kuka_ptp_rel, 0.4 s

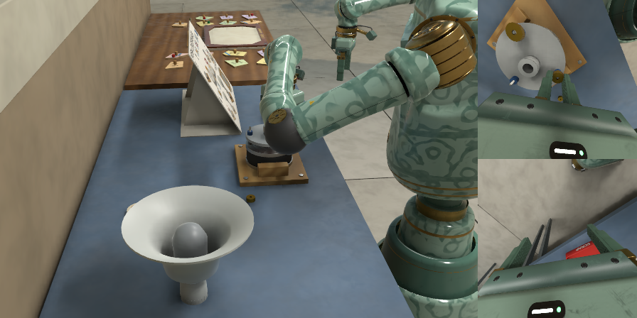R joints 39 91 -44 121 112 -93 59, 353 -434 136, 0 0 -100, 0 100 0, 110. L joints 65 22 -67 109 116 -137 -169, 419 68 124, 0 0 -100, -88 47 0, 19. Torso joints 311. Base. Camera 86 1215 688, 32 -82 -47, -93 -36 -1

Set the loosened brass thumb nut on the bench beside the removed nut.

R: PTP_REL {A1 -0.15, A2 -0.26, A3 -0.15, A4 -0.28, A5 -0.28, A6 0.13, A7 -0.14}
L: PTP_REL {A1 2.91, A2 1.09, A3 -3.69, A4 -0.26, A5 -1.75, A6 5.78, A7 25.72}
L: GRIP(0.4)
SET_torso({t1 1.7})
